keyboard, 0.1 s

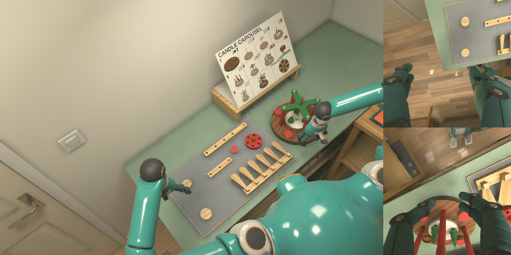R 366 1186 697, -2 100 6, -97 -1 -25, 44, tips 0 -31 145, 12 30 147, -12 30 146. L -218 972 371, -1 100 0, 93 1 38, 126, tips 0 75 145, 12 -74 147, -12 -74 147. Base. Camera 1286, -12 82 56, 99 14 0

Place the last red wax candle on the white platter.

R> a14 f1 e8
